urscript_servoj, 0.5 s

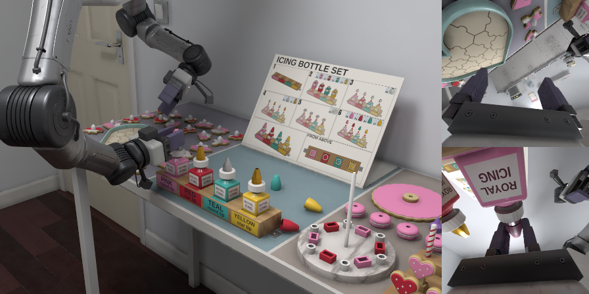R joints -5 43 -79 102 -133 -49 -36, 182 -84 140, 66 74 12, -75 66 0, 26. L joints -21 45 -30 122 75 -80 34, 114 181 140, -50 -59 -64, 19 -79 59, 94. Torso joints 692. Base. Camera 363 -1196 570, -6 92 -38, 100 6 0
servoj([-0.0816, 0.7556, -1.3790, 1.7751, -2.3156, -0.8572, -0.6363]) # right
rq_move(184) # right
servoj([-0.3709, 0.7923, -0.5298, 2.1258, 1.3078, -1.3913, 0.5856]) # left
rq_move(0) # left
set_torso([0.692])
set_base([0.000, 0.000, 0.0000])

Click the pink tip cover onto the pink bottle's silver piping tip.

servoj([-0.0818, 0.7572, -1.3810, 1.7708, -2.3188, -0.8626, -0.6317]) # right
rq_move(209) # right
